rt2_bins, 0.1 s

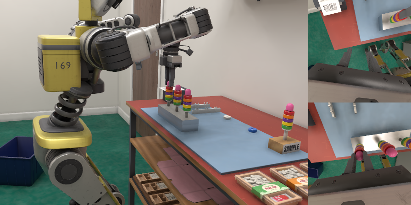R 398 100 157, 0 0 -100, 2 -100 0, 21. L 330 276 205, 16 -9 -98, -49 -87 0, 44. Base. Camera -208 -993 386, 43 87 -25, 90 -43 4

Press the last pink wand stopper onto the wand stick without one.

0 128 128 133 128 128 128 255 128 128 128 128 128 128 153 128 128 128
